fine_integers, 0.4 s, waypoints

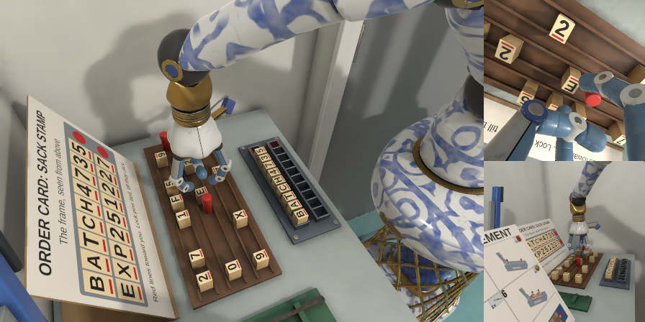R 519 -182 72, 0 -1 -100, 4 100 -1, 37, tips 0 29 102, 22 13 147, -22 12 146. Base. Camera 627 233 568, -29 -62 -73, -91 42 1
51941,-18164,7242,642,31398,-182,3658,0,2872,10242,2159,1259,14671,-2191,1235,14613,0,0,0

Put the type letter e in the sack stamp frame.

52006,-18115,4099,642,31388,-188,3679,0,2818,10193,2216,1307,14686,-2178,1238,14617,8,-13,0
